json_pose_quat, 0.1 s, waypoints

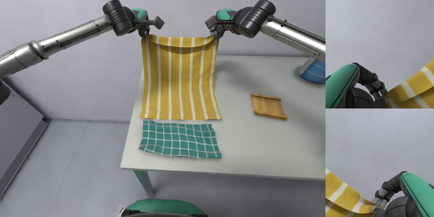R 709 -167 219, 46 6 -88, 88 10 47, 0, tips 17 41 123, 23 56 125, 6 56 124, -10 43 56, -22 42 51. L 711 109 216, 47 -4 -88, -88 10 -47, 0, tips 17 -42 122, 23 -56 125, 6 -54 124, -10 -43 56, -22 -42 51. Base. Head 3 46. Camera 125 4 488, 61 4 -79, 5 -100 -1
{"right": {"position": [0.709, -0.167, 0.219], "rotation": [0.159, 0.645, 0.725, 0.181], "gripper": 0.000, "thumb": [0.017, 0.041, 0.123], "index": [0.023, 0.056, 0.125], "middle": [0.006, 0.056, 0.124], "ring": [-0.010, 0.043, 0.056], "little": [-0.022, 0.042, 0.051]}, "left": {"position": [0.711, 0.109, 0.216], "rotation": [0.165, -0.648, 0.722, -0.178], "gripper": 0.000, "thumb": [0.017, -0.042, 0.122], "index": [0.023, -0.056, 0.125], "middle": [0.006, -0.054, 0.124], "ring": [-0.010, -0.043, 0.056], "little": [-0.022, -0.042, 0.051]}, "base": [0.000, 0.000, 0.000], "head": [0.053, 0.802]}

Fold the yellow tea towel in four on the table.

{"right": {"position": [0.710, -0.168, 0.217], "rotation": [0.161, 0.646, 0.724, 0.181], "thumb": [0.017, 0.053, 0.118], "index": [0.022, 0.049, 0.122], "middle": [0.006, 0.051, 0.121], "ring": [-0.010, 0.043, 0.055], "little": [-0.021, 0.042, 0.051]}, "left": {"position": [0.713, 0.109, 0.214], "rotation": [0.166, -0.648, 0.722, -0.178], "gripper": 0.001, "thumb": [0.017, -0.054, 0.117], "index": [0.022, -0.048, 0.122], "middle": [0.006, -0.048, 0.121], "little": [-0.021, -0.041, 0.051]}, "head": [0.063, 0.790]}
